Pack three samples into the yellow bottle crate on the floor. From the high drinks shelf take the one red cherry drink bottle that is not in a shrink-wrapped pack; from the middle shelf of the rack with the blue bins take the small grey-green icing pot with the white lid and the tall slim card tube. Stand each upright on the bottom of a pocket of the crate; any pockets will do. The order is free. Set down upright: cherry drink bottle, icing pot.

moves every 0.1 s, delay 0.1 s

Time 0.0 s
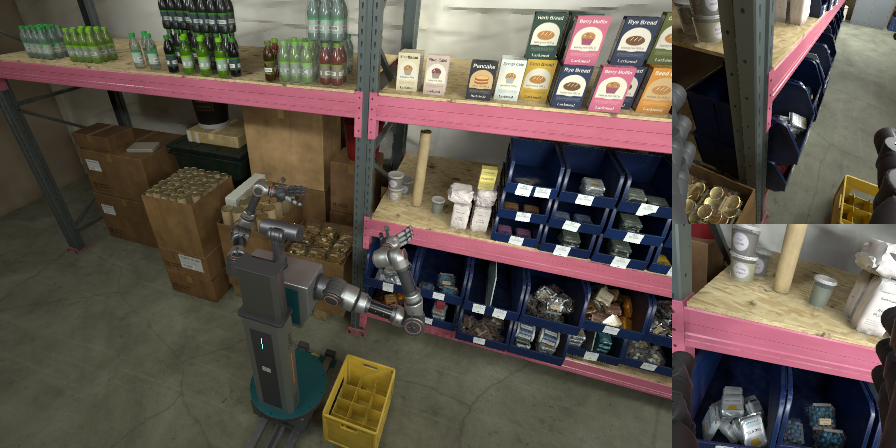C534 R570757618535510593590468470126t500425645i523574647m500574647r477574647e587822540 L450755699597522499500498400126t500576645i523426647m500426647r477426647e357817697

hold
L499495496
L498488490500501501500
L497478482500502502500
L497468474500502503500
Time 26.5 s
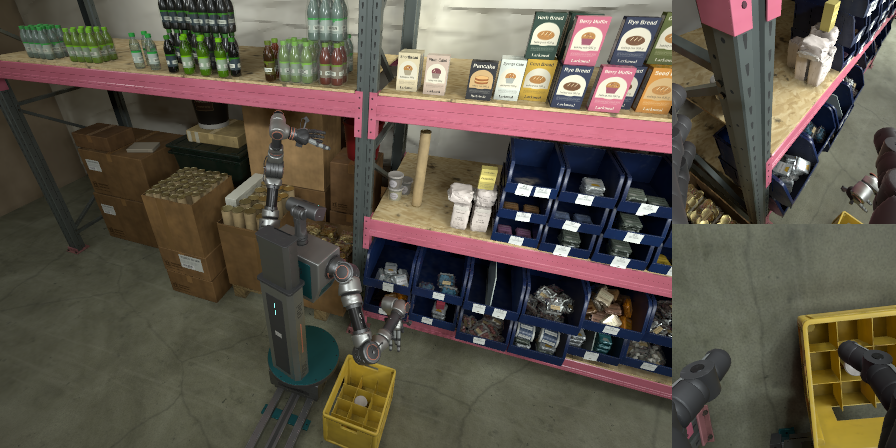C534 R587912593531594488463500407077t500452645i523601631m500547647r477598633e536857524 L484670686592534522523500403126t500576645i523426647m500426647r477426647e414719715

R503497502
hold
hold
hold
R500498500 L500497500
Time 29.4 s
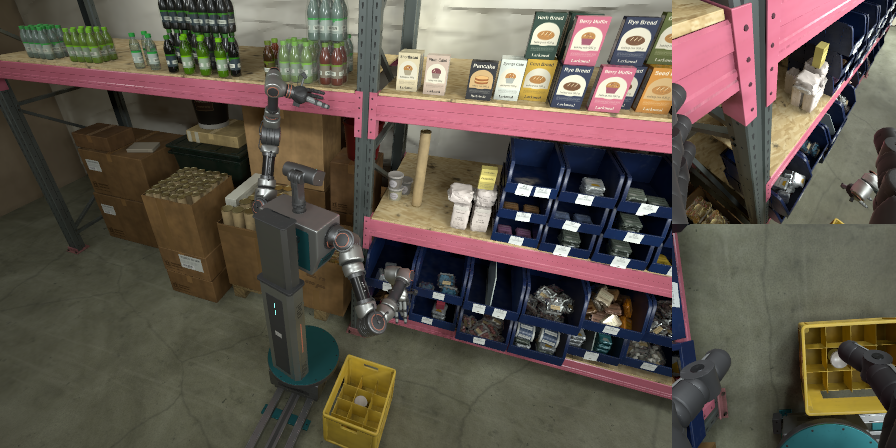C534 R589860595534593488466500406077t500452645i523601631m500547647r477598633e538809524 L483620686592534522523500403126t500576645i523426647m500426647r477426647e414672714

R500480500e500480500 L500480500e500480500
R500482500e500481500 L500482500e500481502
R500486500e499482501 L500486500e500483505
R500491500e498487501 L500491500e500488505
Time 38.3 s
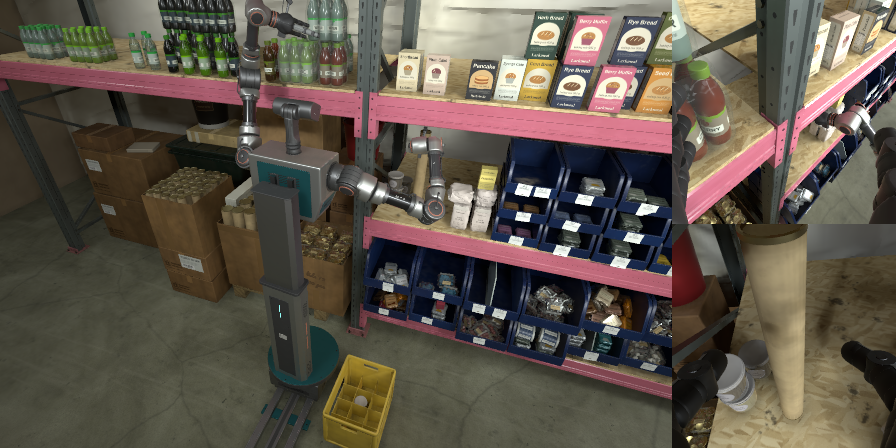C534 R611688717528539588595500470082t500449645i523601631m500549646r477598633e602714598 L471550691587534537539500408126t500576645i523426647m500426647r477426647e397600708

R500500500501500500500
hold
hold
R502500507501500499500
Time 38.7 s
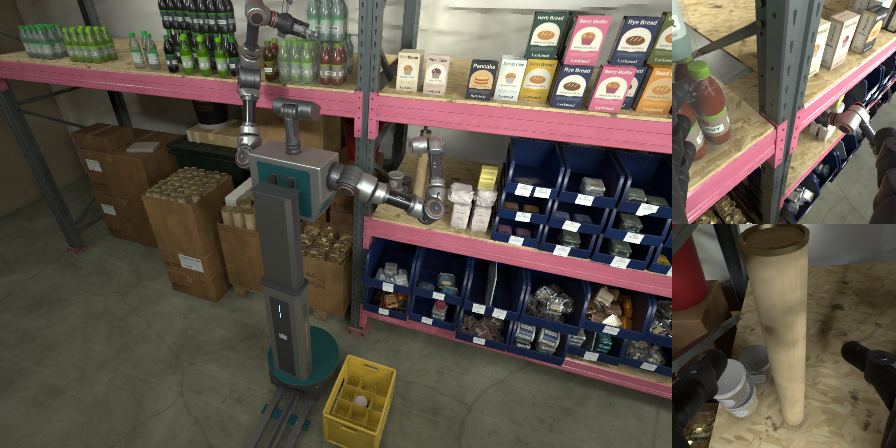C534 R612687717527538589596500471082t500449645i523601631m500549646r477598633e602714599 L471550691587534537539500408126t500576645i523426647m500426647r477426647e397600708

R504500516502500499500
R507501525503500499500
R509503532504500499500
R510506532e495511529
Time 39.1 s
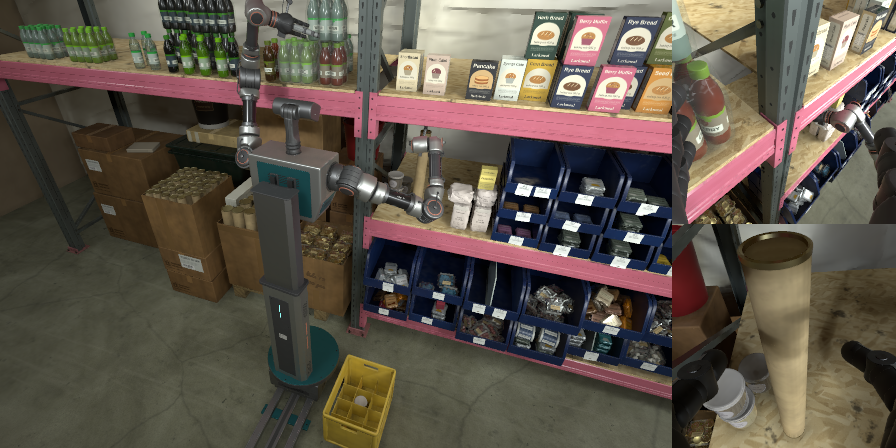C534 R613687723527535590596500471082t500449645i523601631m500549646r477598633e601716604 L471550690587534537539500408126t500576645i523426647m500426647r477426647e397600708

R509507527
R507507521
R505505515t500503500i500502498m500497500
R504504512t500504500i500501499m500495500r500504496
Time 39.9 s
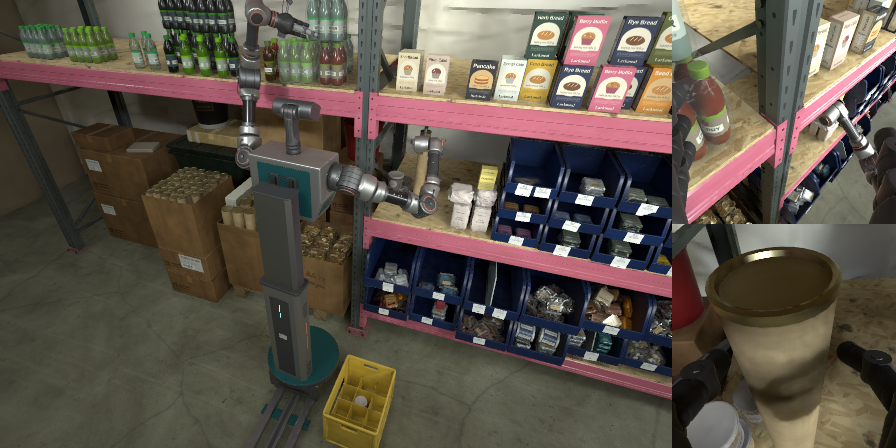C534 R618691740528533590596500471075t500452645i523600631m500545646r477600632e598720619 L471550690587534537539500408126t500576645i523426647m500426647r477426647e397600708

Rt500500501m500499500
Rt500504500m500496500
Rt500505500m500495500
Rm500495500
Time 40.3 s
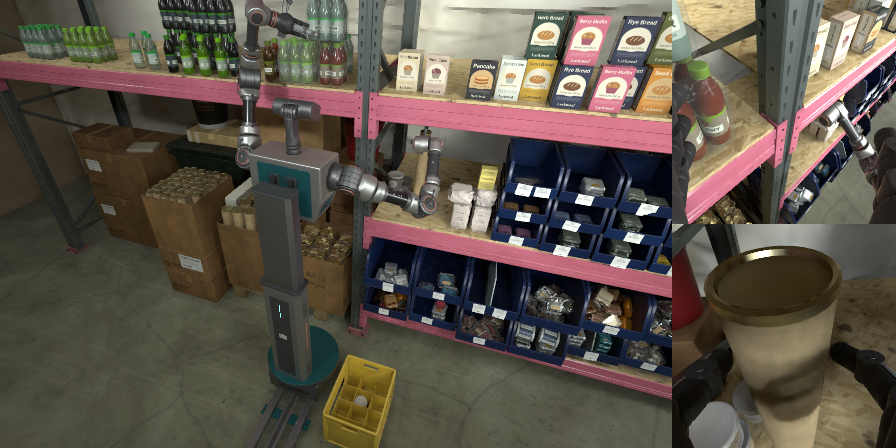C534 R618691740528533590596500471068t500454645i523599633m500540646r477599632e598720619 L471550690587534537539500408126t500576645i523426647m500426647r477426647e397600708

Rt500505500m500495500
Rt500505500m500495500
Rt500505500m500495500
Rt500505500m500495500
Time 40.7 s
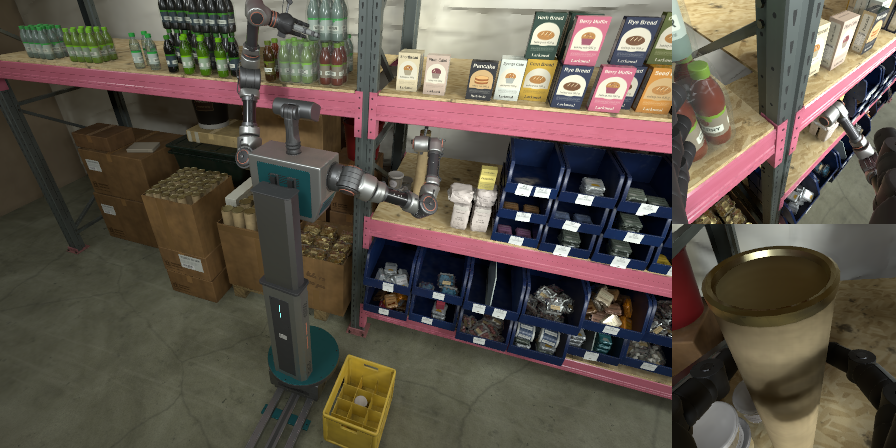C534 R618691740528533590596500471056t500460645i523599632m500534647r477599632e598720619 L471550691587534537539500408126t500576645i523426647m500426647r477426647e397600708

Rt500502499m500495499r500503497
Rt500506499i500501499m500489498r500501499
Rt500510498i500497502m500483496r500497502
Rt500511498i500494504r500495504
Rt500513498i500494504m500483496r500494504
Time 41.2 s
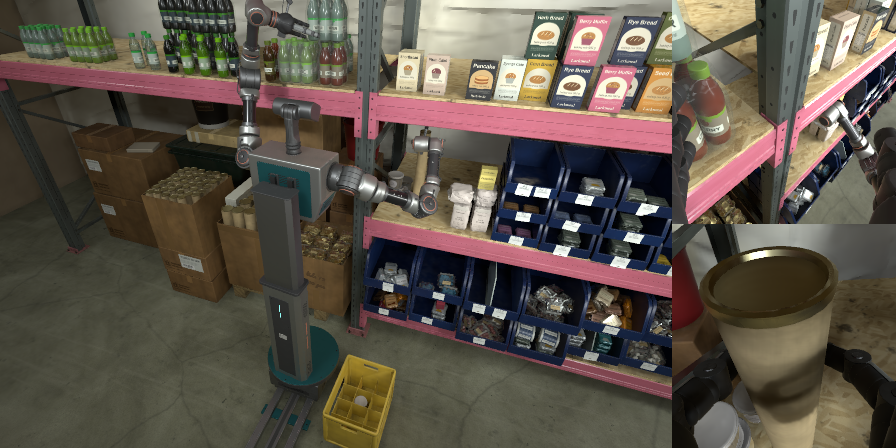C534 R618692740528533590596500471052t500462645i523595635m500531646r477595635e598720619 L471550691587534537539500408126t500576645i523426647m500426647r477426647e397600708

Ri500497502r500496503
hold
Ri500501499
hold
R500499500r500499500 L499500501t500497500i500503500m500503500r500503500
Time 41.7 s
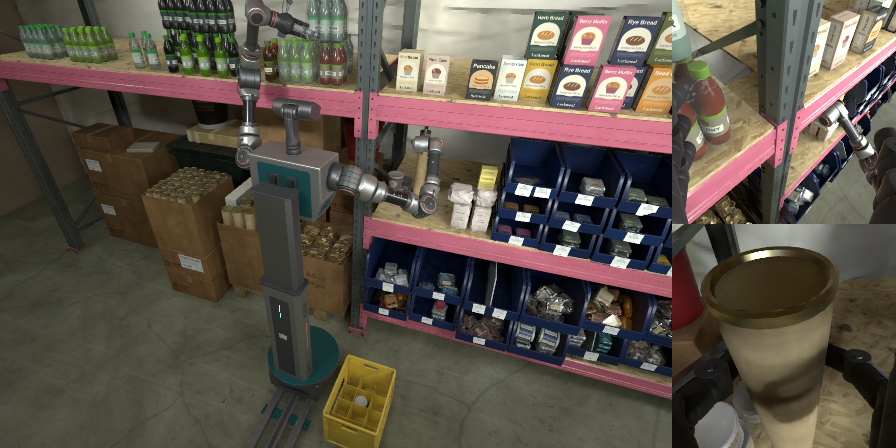C534 R618692740528533590596500471051t500462645i523586642m500531646r477589640e598720619 L471550691587534537539500408126t500576645i523426647m500426647r477426647e397600708

R500494497 L496498505t500491500i500509500m500509500r500509500
R498490493 L492495511500499499500t500488500i500512500m500512500r500512500
R494490484 L485491518501497498500t500489500i500511500m500511500r500511500
R490493474 L479489525501496497500t500492500i500511500m500511500r500511500
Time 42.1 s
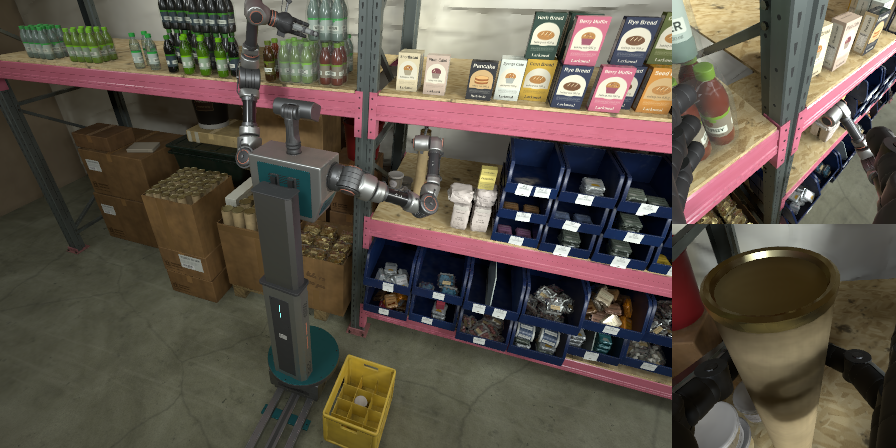C534 R618689738528533590596500471051t500462645i523584643m500531646r477585643e599719618 L470549693587533537540500408115t500568645i523435647m500435647r477435647e396601708

R487496463500497500500e503498464 L474487530502493497500t500493500i500511500m500511500r500511500
R486497454499495500500e502496453 L471486534502489496500t500494500i500511500m500511500r500511500
R486497449499493500500e501491445 L470487534503486496500t500494500i500511500m500511500r500511500
R486496447499491501500e498488443 L471489534503484496500t500493499i500511500m500511500r500511500
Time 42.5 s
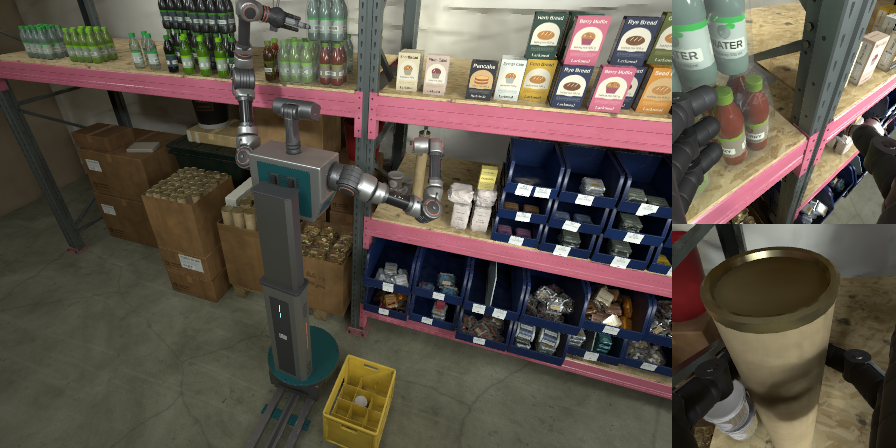C534 R613688723525533591596500474051t500462645i523584643m500531646r477584643e601717603 L459544706584528547549500413093t500559646i523448647m500448647r477448647e388601709

R485494448499490501500e492495449 L471491533503482496500t500492499i500511500m500511500r500511500
R484492449499490500500e487507461 L472493533503482497500t500491500i500505500m500505500r500505500
R482492450498489500500e484518472 L472496533503482497500t500490500i500505500m500505500r500505500
R481492450498489500500 L472498534502482498500t500490500i500504500m500504500r500504500
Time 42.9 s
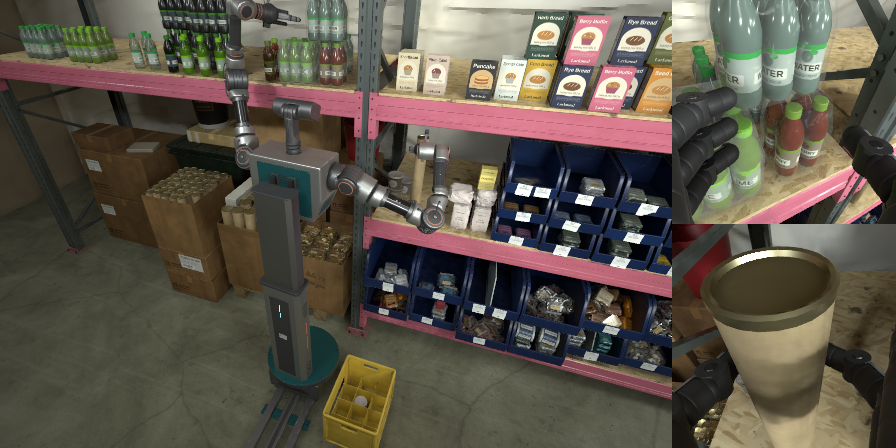C534 R607685700512534593599500487051t500462645i523584643m500531646r477584643e598716581 L445540721570522568569500428073t500551645i523460647m500460647r477460647e380602708

R481490451499488500500 L471500536502482499500t500490500
R479490451499488501500 L470501536502483499500t500497499i500504499m500504499r500504499
R476489453498487501500 L469504536501485499500t500481497i500512498m500512498r500512498
R473489455498485500500 L468507537499488500500t500497500i500501500m500501500r500501500
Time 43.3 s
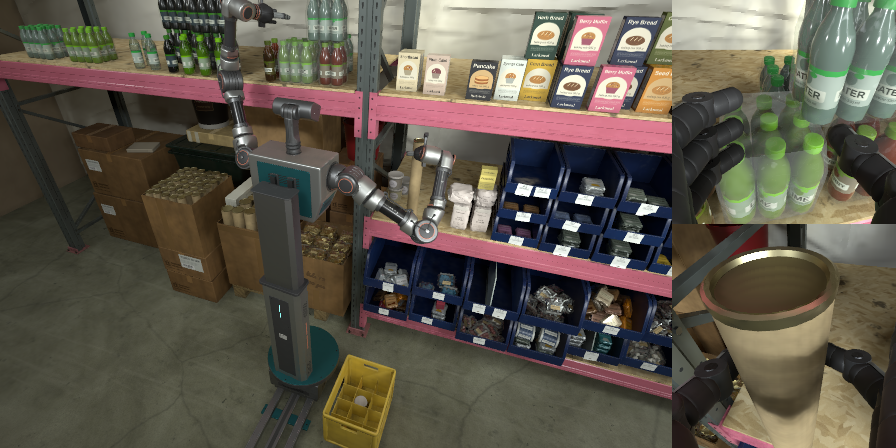C534 R598681679497536593600500504051t500462645i523584643m500531646r477584643e591726574 L432539737551518584586500448060t500541645i523464647m500464647r477464647e373604708

R468488459498484500500 L468510538498492501500t500499500i500497500m500497500r500497500
R464488463498483500500 L469514539496496502500
R461489469498482500500 L470517539494502503500i500497500m500497500r500497500
R458490475498481500500 L471519538493507504500
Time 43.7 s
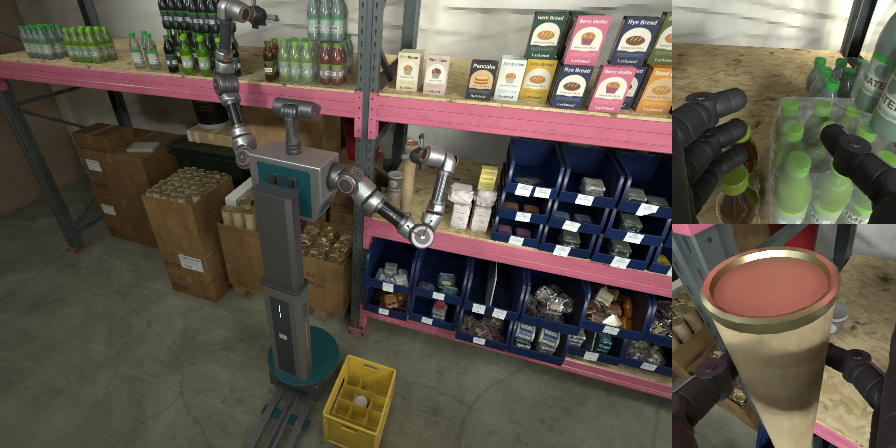C534 R584676660476538589597500526051t500462645i523584643m500531646r477584643e588728573 L418544753540521589591500459053t500536645i523465646m500465646r477465646e366609712

R455492482498480499500 L474519534493511504500
R454494489498480499500 L479518528493513505500
R454497496498480500500e507490502 L484516522493513505500
R455499501499480500500e508488502 L489512516494511504500
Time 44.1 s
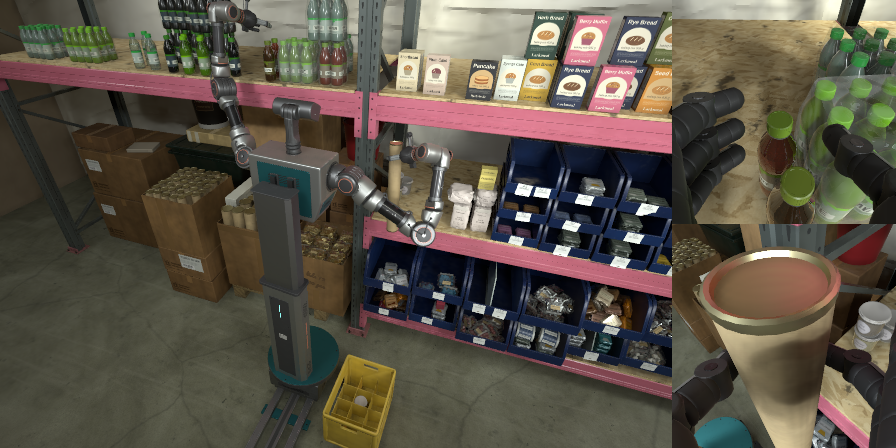C534 R565673651454541578586499551051t500462645i523584643m500531646r477584643e591726574 L406552767551533580584500446055t500537645i523464646m500464646r477464646e362614716

R457503506499480500500 L494508510496508503500
R459506509499480500500 L497505505498506502500
R461510511499480500500 L499502503
R463513512500481500500
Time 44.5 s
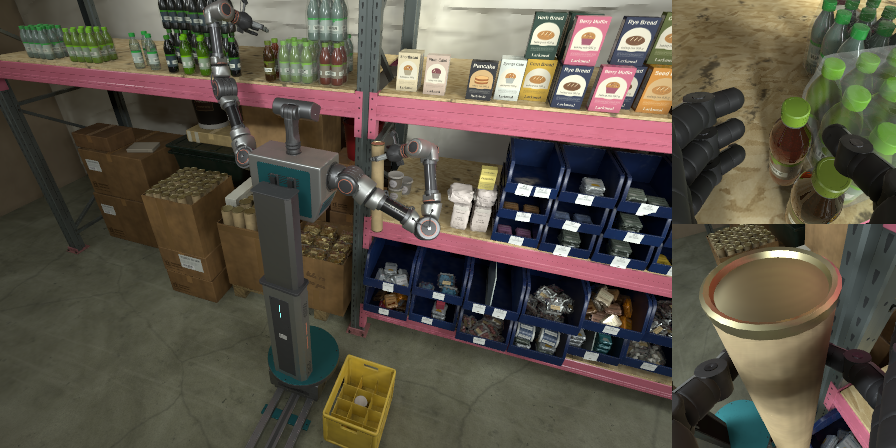C534 R545674653434544561568500574051t500462645i523584643m500531646r477584643e594720576 L403556772559541569576500435055t500537645i523464646m500464646r477464646e363614716

R469514511500482499500e509484504
R476515509500485499500e507484502
R484513505500489500500 L500500499
R491509502500493500500
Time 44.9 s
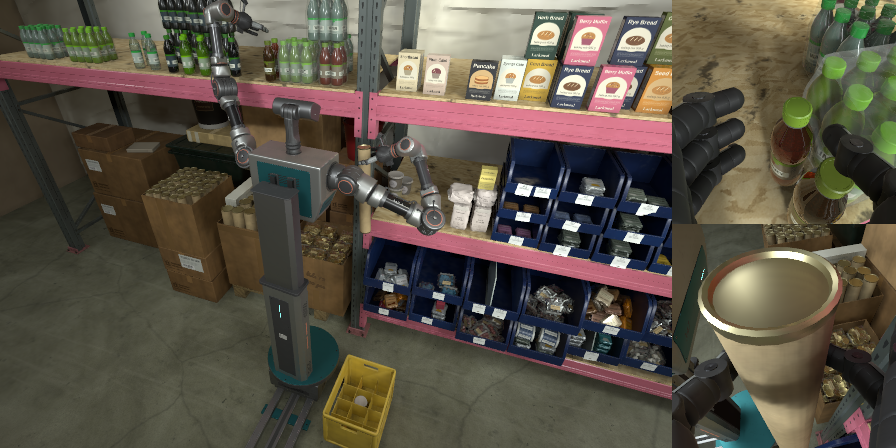C534 R531681657421546541546500589051t500462645i523584643m500531646r477584643e598713577 L403556773560541569576500435055t500537645i523464646m500464646r477464646e363614717

R496505501500496500500
hold
hold
hold
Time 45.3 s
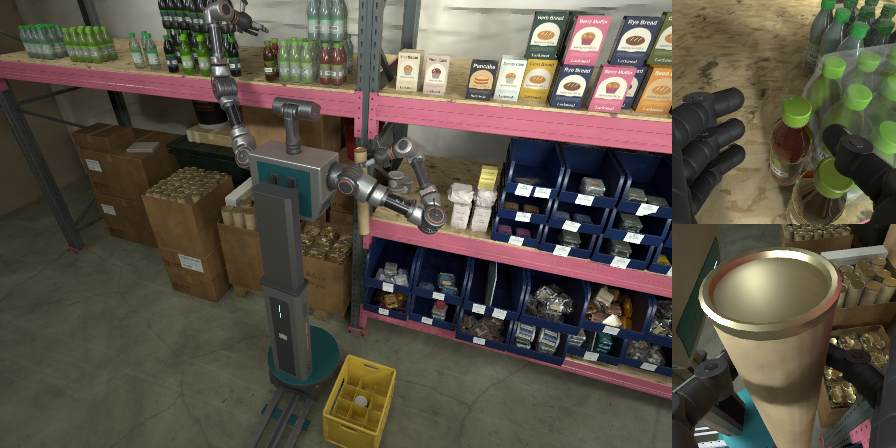C534 R528683657418546535539500592051t500462645i523584643m500531646r477584643e599712578 L403556773560541569576500435055t500537645i523464646m500464646r477464646e363614717

L507502503498501502500
L515505507495501504500
L521510511493501506500
L523515512493501507500
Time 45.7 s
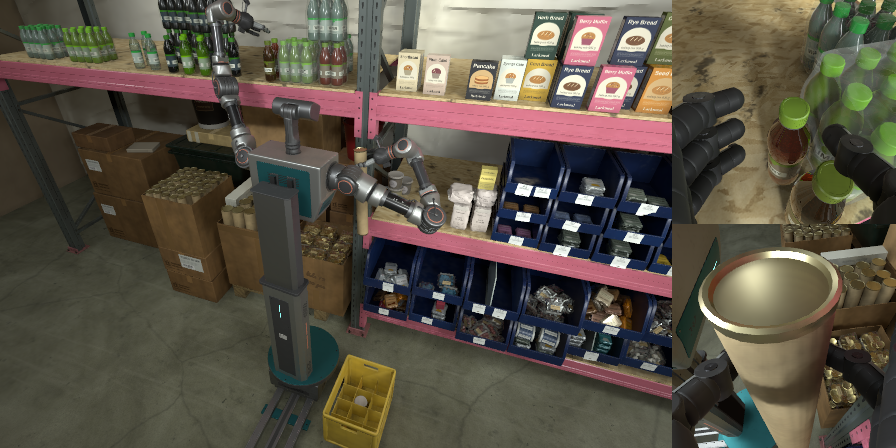C534 R528683657418546535540500592051t500462645i523584643m500531646r477584643e599712578 L405558774559545567575500434055t500537645i523464646m500464646r477464646e366612716

L519518512493500507500
L513520512493500506500
R499499500 L507517509495500504500
L504513507497500502500t500497500i500503500m500503500r500503500
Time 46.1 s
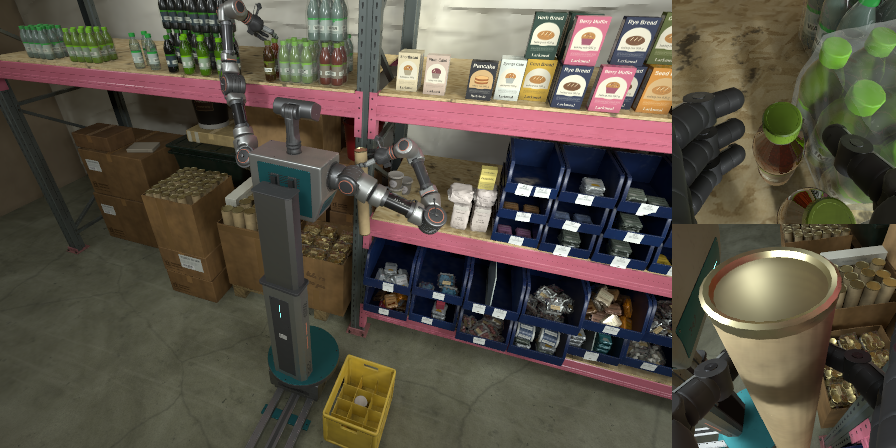C534 R529683657418545535540500592051t500462645i523584643m500531646r477584643e599712578 L414565779555557561574500433055t500537645i523464646m500464646r477464646e374610717

L503511505498500502500i500501500m500501500r500501500
L504510504499500502500t500492499i500504500m500504500r500504500
L503505502499500501500t500499500i500500501m500500501r500500501
Lt500494499i500504500m500504500r500504500
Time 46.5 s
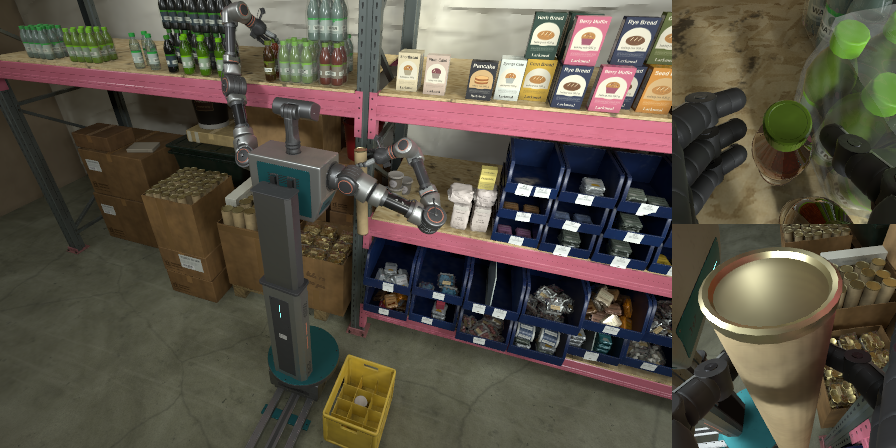C534 R528683657418546535540500592051t500462645i523584643m500531646r477584643e599712578 L416571782553561559575500433050t500534645i523466646m500466646r477466646e374613720

Lt500502501i500501500m500501500r500501500
Lt500499501i500503500m500503500r500503500
Lt500496501i500505500m500505500r500505500
hold
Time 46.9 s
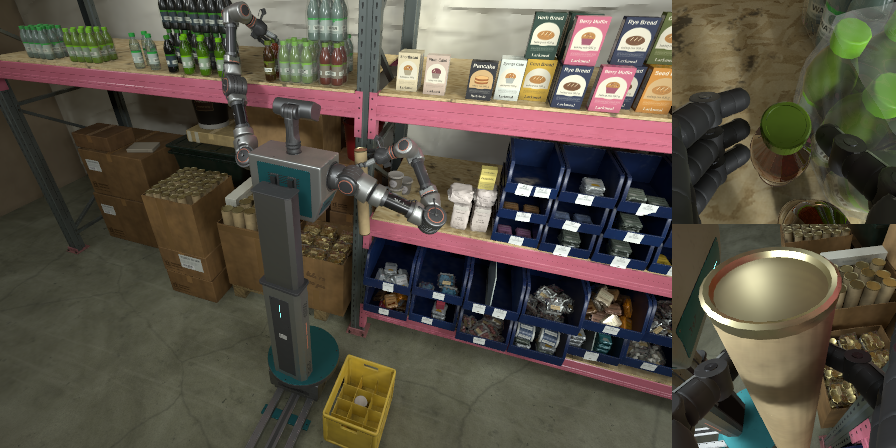C534 R528683657418545535540500592051t500462645i523584643m500531646r477584643e599712578 L416571782553562559574500433047t500532645i523468647m500468647r477468647e374613720

Lt500495500i500505500m500505500r500505500
Lt500494500i500505500m500505500r500505500
Lt500494500i500505500m500505500r500505500
Lt500495500i500505500m500505500r500505500
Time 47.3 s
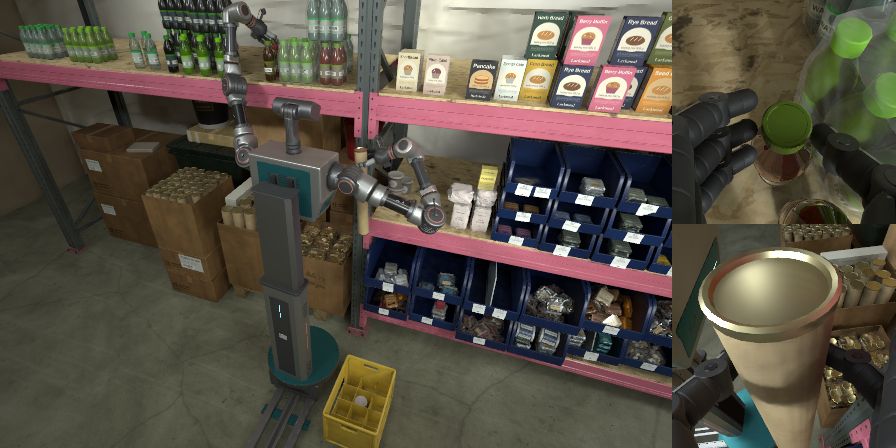C534 R528683657418545535540500592051t500462645i523584643m500531646r477584643e599712578 L416571782553562559574500433035t500527645i523474647m500474647r477474647e374613720

Lt500497500i500505500m500505500r500505500
Lt500500499i500505500m500505500r500502500
Li500505500m500500499r500499500
Li500505500m500499500r500499500
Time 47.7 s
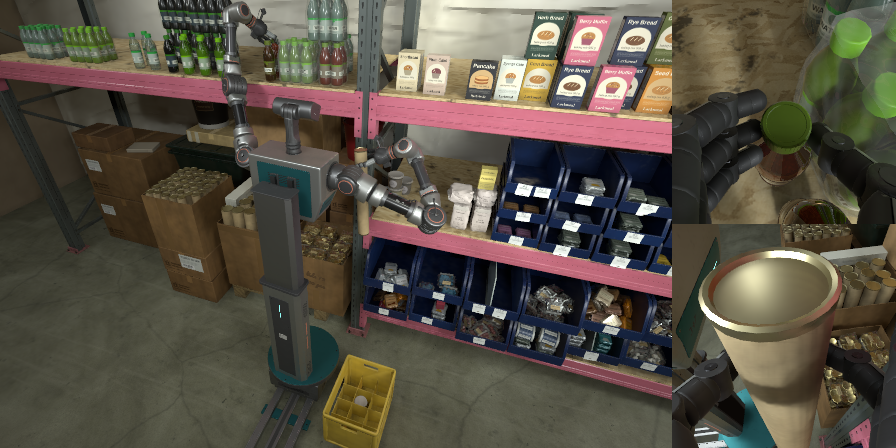C534 R528683657418545535540500592051t500462645i523584643m500531646r477584643e599712578 L416571782553562559574500433028t500525645i523480647m500478647r477478647e374613720

Lt500499500i500505500
Lt500500501i500502500
Lt500495499i500502499m500503499r500503499
Lt500489496i500504498m500506498r500506498
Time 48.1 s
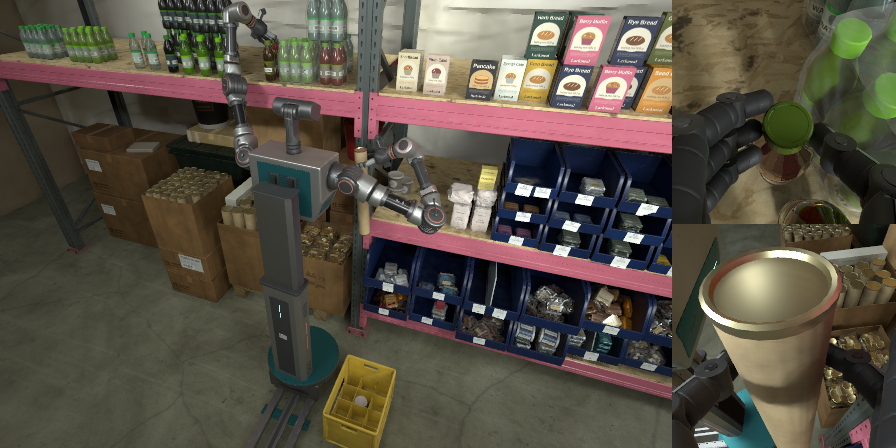C534 R528683657418545535540500592051t500462645i523584643m500531646r477584643e599712578 L416571782553562559574500433031t500526645i523484647m500477647r477477647e374613720

Lt500485495i500506498m500507498r500507498
hold
Li500507497m500507498r500507498
Lt500491498i500506498m500506499r500506499
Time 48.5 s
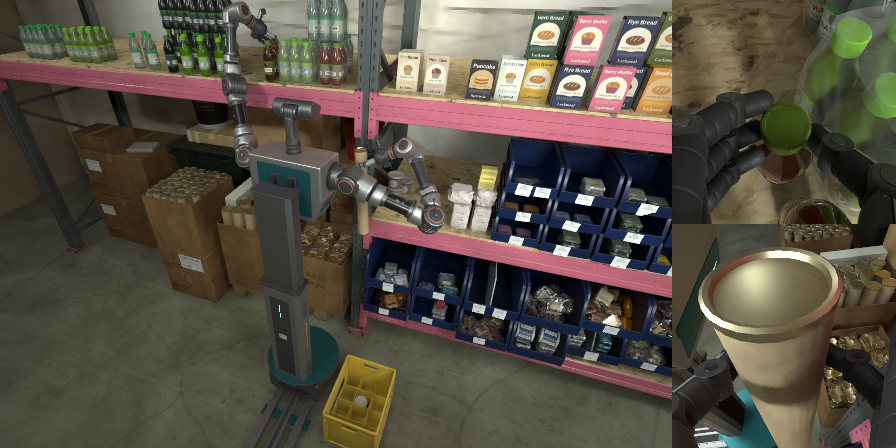C534 R528683657418545535540500592051t500462645i523584643m500531646r477584643e599712578 L416571782553562559574500433026t500523644i523484647m500479646r477479646e374613720

Lr500505499
Lt500491497
hold
hold
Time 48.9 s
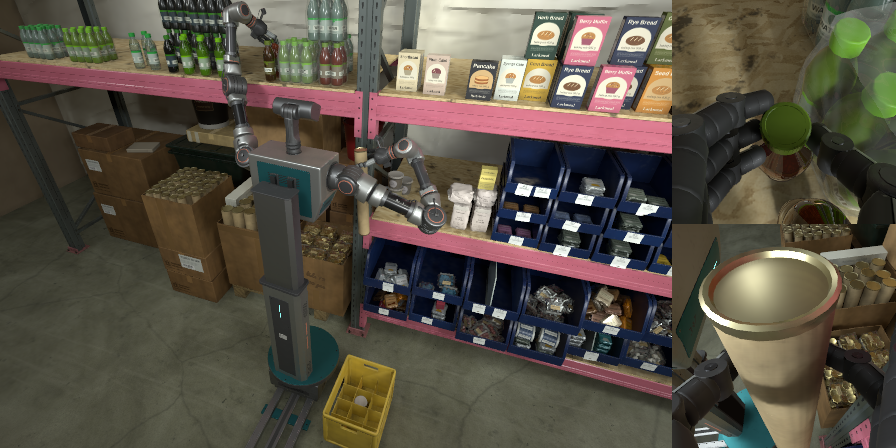C534 R528683657418545535540500592051t500462645i523584643m500531646r477584643e599712578 L416571782553562559574500433026t500523645i523484646m500479647r477480646e374612720

hold
Lt500489497m500507498
Lt500488496i500507498m500508498r500505499
Lt500487495i500508497m500509497
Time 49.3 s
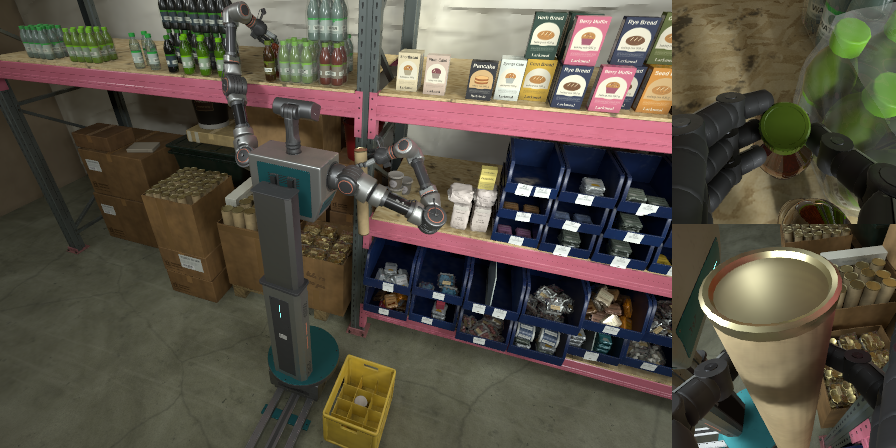C534 R528683657418545535540500592051t500462645i523584643m500531646r477584643e599712578 L416571782553562559574500433026t500523644i523484646m500479647r477481646e374612720

hold
Lt500486495i500509497r500506498
Lt500487496m500510497
hold
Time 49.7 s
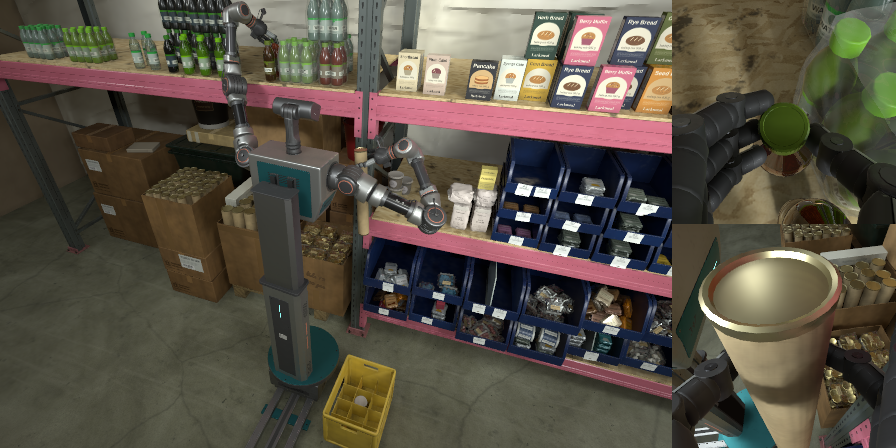C534 R528683657418545535540500592051t500462645i523584643m500531646r477584643e599712578 L416571782553562559574500433025t500522644i523484646m500479647r477481646e374612720

hold
hold
hold
hold
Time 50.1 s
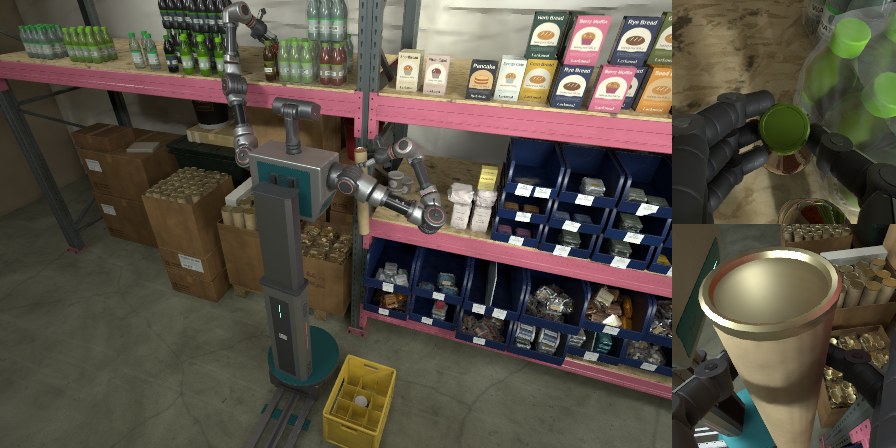C534 R528683657418545535540500592051t500462645i523584643m500531646r477584643e599712578 L416571782553562559574500433025t500522644i523484646m500479647r477482646e374612720

hold
Lr500503500
hold
hold
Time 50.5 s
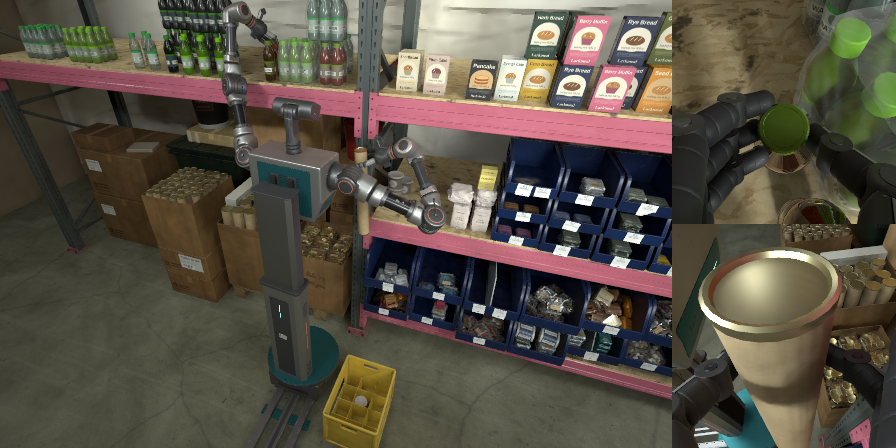C534 R528683657418545535540500592051t500462645i523584643m500531646r477584643e599712578 L416571782553562559574500433025t500522644i523485646m500479647r477482645e374612720

hold
hold
hold
hold
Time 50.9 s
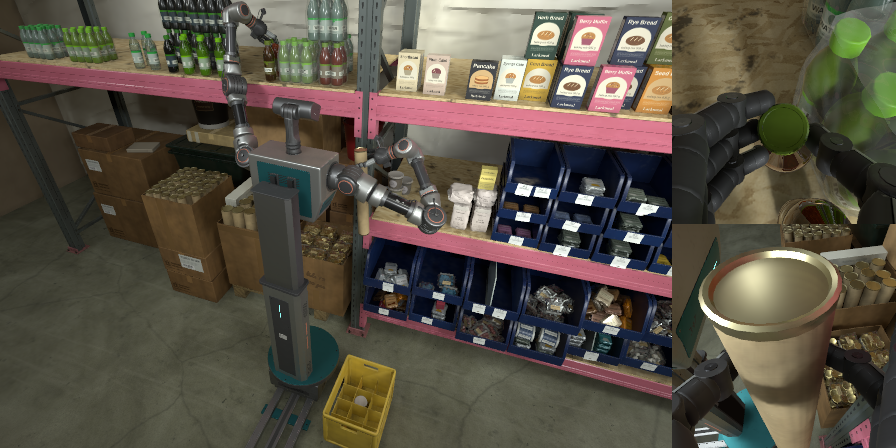C534 R528683657418545535540500592051t500462645i523584643m500531646r477584643e599712578 L416571782553562559574500433025t500522644i523485646m500479647r477482646e374613720

hold
Lt500490497i500506498m500509497r500502499
Lt500492497r500501499
hold
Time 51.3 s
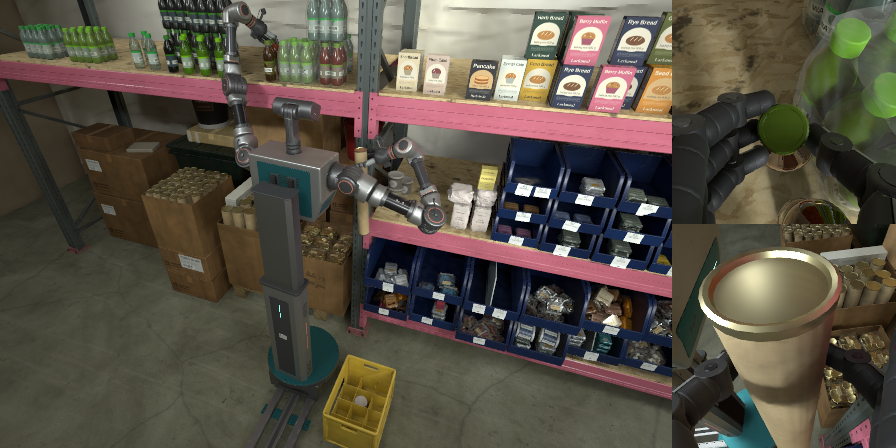C534 R528683657418545535540500592051t500462645i523584643m500531646r477584643e599712578 L416571782553562559574500433026t500522644i523485646m500479647r477483646e374613720

Lt500491498i500505498
L499498501
L498493501501500500500
L496488501502500499500t500490497r500502499
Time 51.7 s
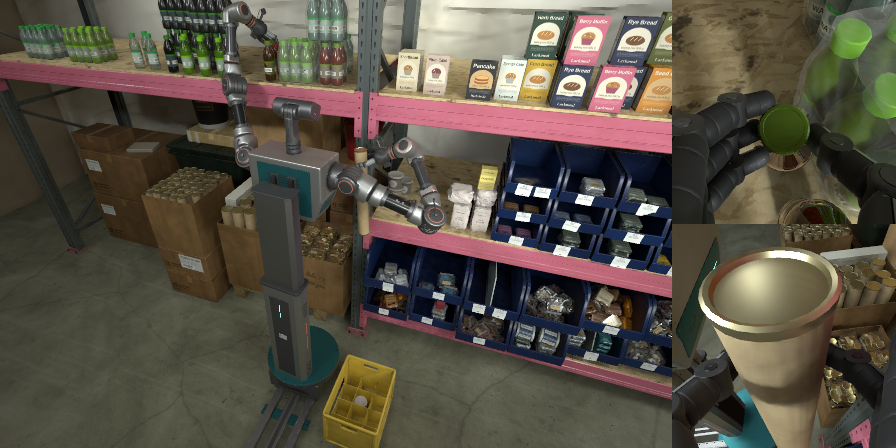C534 R528683657418545535540500592051t500462645i523584643m500531646r477584643e599712578 L416571782553562558574499433026t500523644i523485646m500479647r477483645e375612720

L493485500502499499500t500488496i500506498r500504499
L486487501501495499500t500487495m500510496r500505499
L479490502501492499500t500486495i500507498
L473495505502490499500
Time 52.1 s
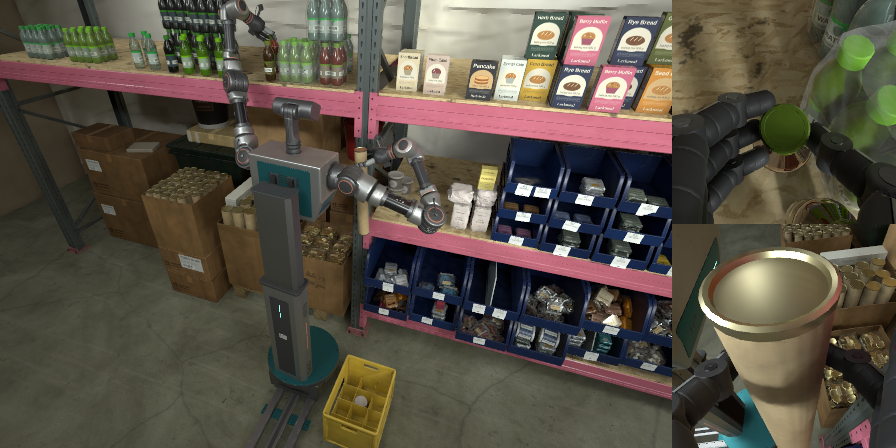C534 R528683657418545535540500592051t500462645i523584643m500531646r477584643e599712578 L412566783552560561576500435026t500522645i523485646m500479647r477483645e378607714

L470498507502489499500m500511497
L469500508501489499500
L472500507501489500500
L478499505501491500500
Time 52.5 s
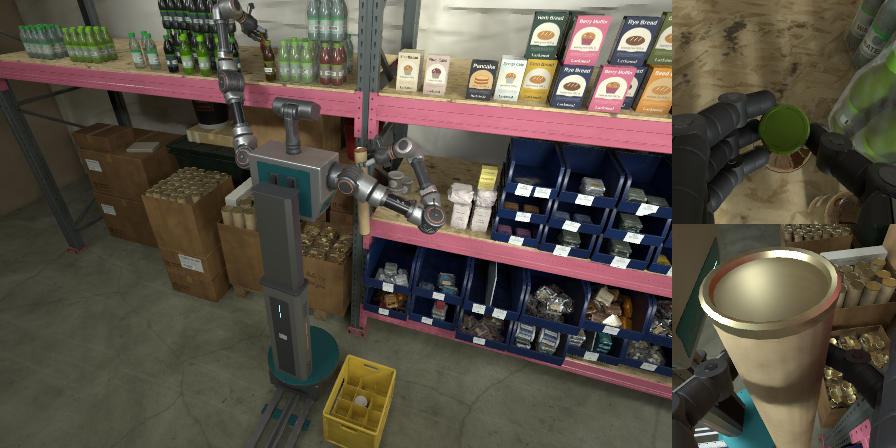C534 R528683657418545535540500592051t500462645i523584643m500531646r477584643e599712578 L400565786542559569585500448026t500522645i523485646m500479647r477483645e373607712

L485498502501493500500
L491498500500495500500
L496499500500498500500
hold
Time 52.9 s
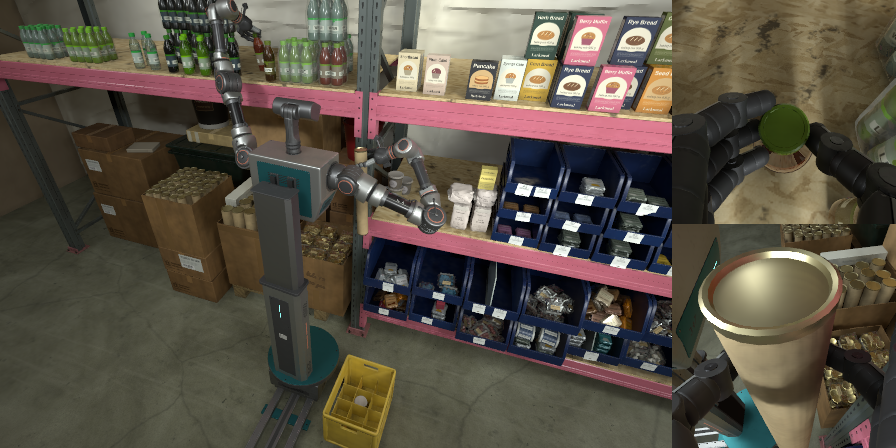C534 R528683657418545535540500592051t500462645i523584643m500531646r477584643e599712578 L392565788534558574591500458026t500522645i523485646m500479647r477483645e370607711

hold
hold
hold
hold
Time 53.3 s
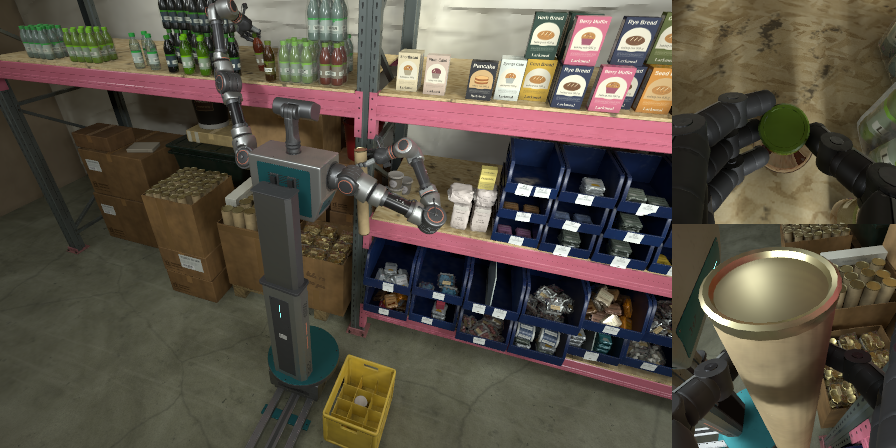C534 R528683657418546535540500592051t500462645i523584643m500531646r477584643e599712578 L391565788534558574591500458026t500522645i523485646m500479647r477483645e370607711

hold
hold
L500499499
hold
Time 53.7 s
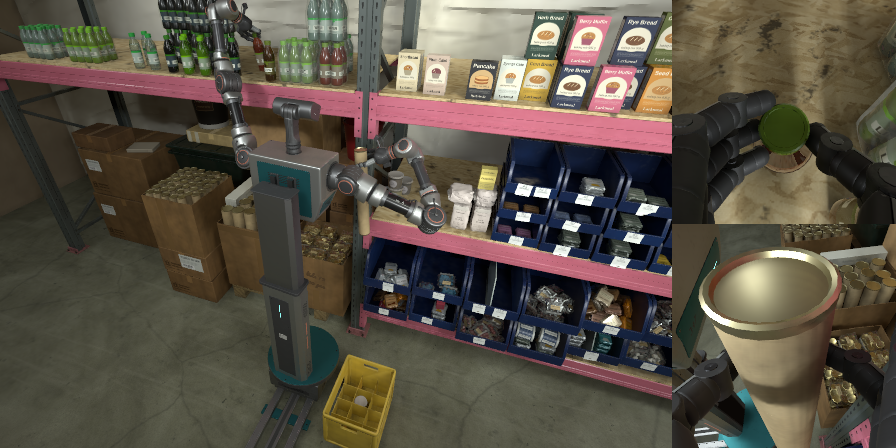C534 R528683657418545535540500592051t500462645i523584643m500531646r477584643e599712578 L392565788534558574591500458026t500522645i523485646m500479647r477483645e370607711

B497500500
B488499500
B476498500
B465497500
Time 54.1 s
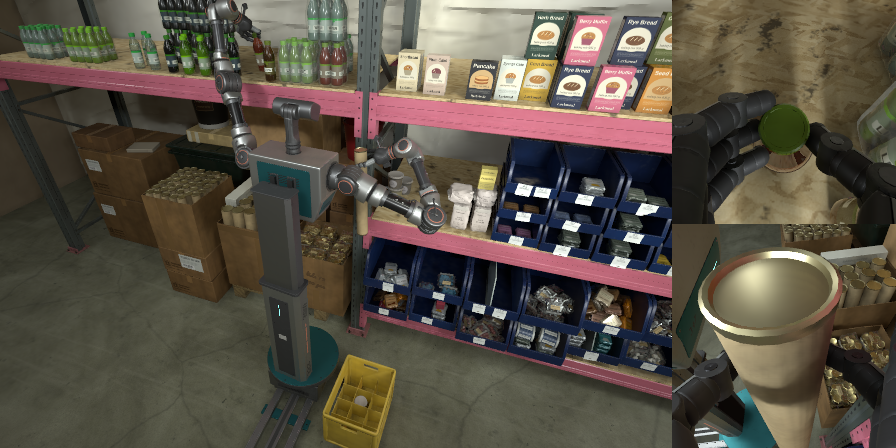C534 R528683657418546535540500592051t500462645i523584643m500531646r477584643e598712576 L391565788534559573591500458026t500522645i523485646m500479647r477483645e370607709

B455495500
B446494500
B440495500
B437494501
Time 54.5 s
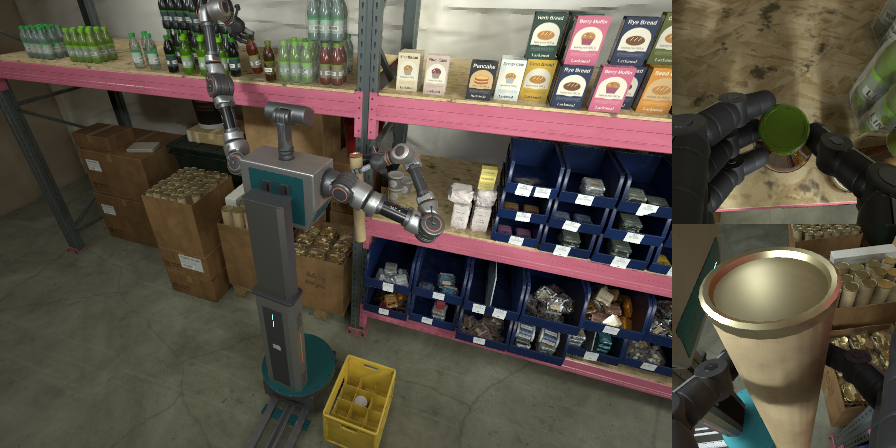C534 R522683638418546535539500592051t500462645i523584643m500531646r477584643e592712559 L385565769534558574591500458026t500522645i523485646m500479647r477483645e363607692

B436493501
B436494500
B439495500
B445495500
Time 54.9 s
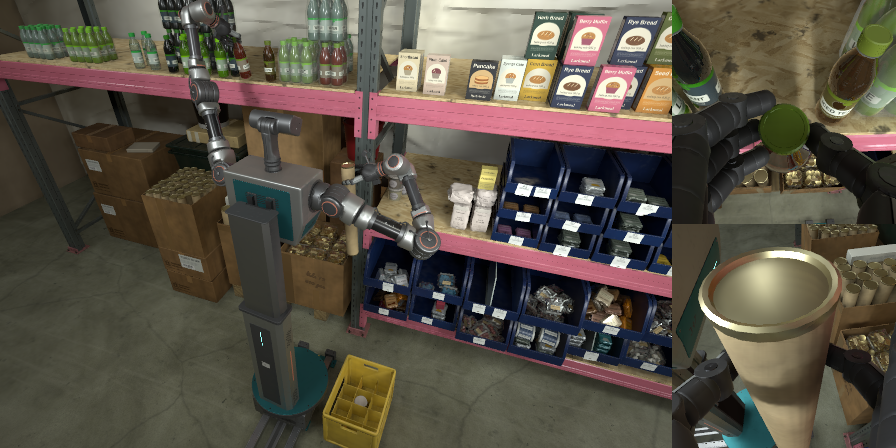C534 R512683611418545535539500592051t500462645i523584643m500531646r477584643e583712532 L375565742534558574591500458026t500522645i523485646m500479647r477483645e354607665

B452495500
B461496500
B471497500
B482498500
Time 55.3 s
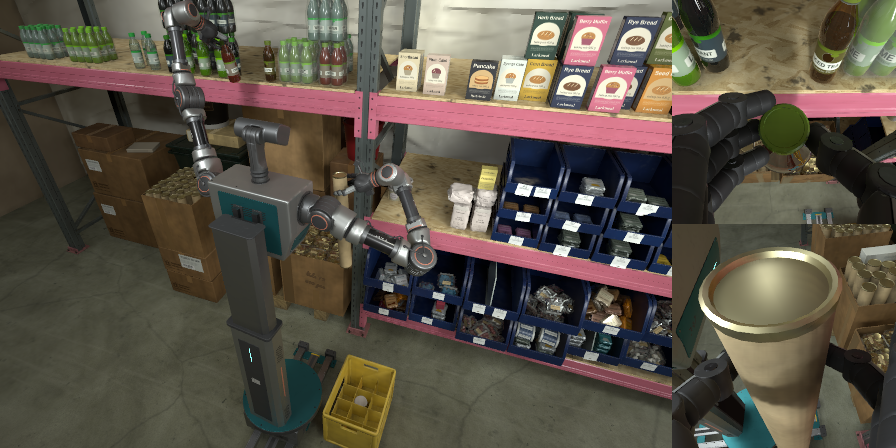C534 R504683589418545535540499592051t500462645i523584643m500531646r477584643e575712512 L367564719534558574591500458026t500522645i523485646m500479647r477483645e347607644

hold
B500500499
B500500496
B498500493
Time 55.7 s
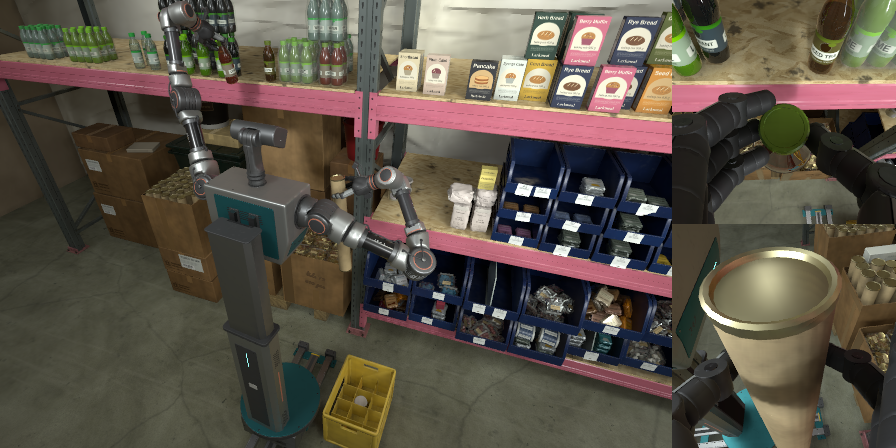C534 R503683586418545535540500592051t500462645i523584643m500531646r477584643e574712507 L366565716534558574591500458026t500522645i523485646m500479647r477483645e345607640

B497500491
B497500489
B496500487
B496499485
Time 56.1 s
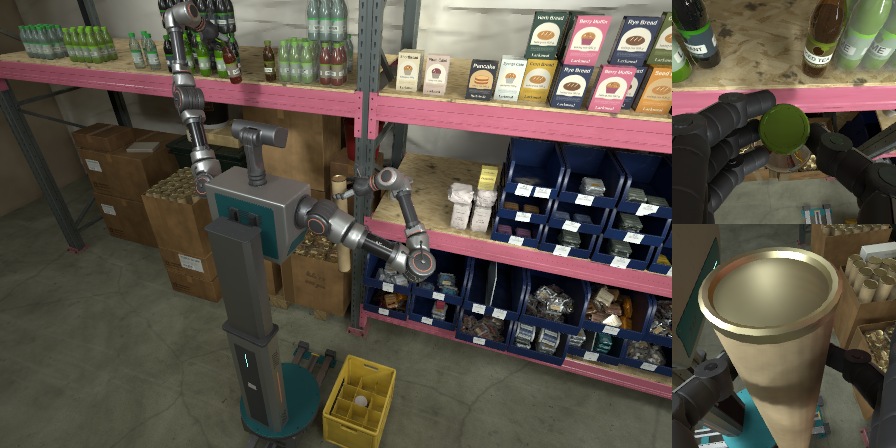C534 R504683583419545537542500591051t500462645i523584643m500531646r477584643e572712503 L371565718536558573590500455026t500522645i523485646m500479647r477483645e347607641

B496499484
B496500484
Li500506498m500512495r500506498 B496499484
B496499484
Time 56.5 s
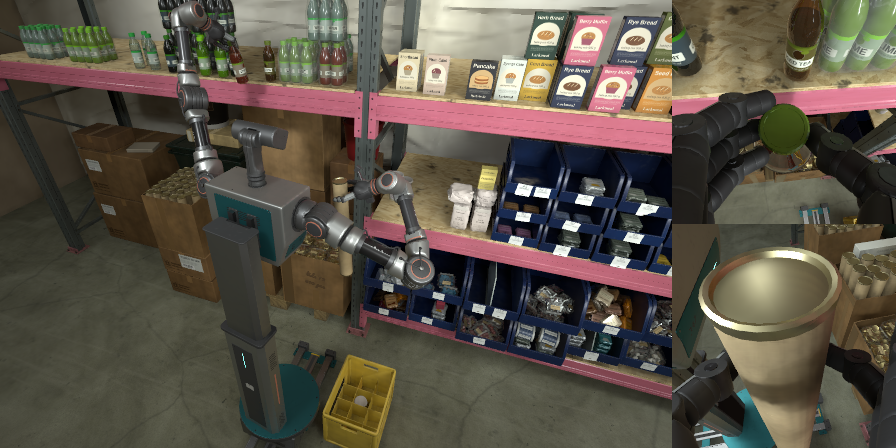C534 R505683578421545541546500589051t500462645i523584643m500531646r477584643e570712494 L379565718539558571587500451026t500522645i523485646m500479647r477483645e351607643

B496500484
B496499485
B496499487
B497500489
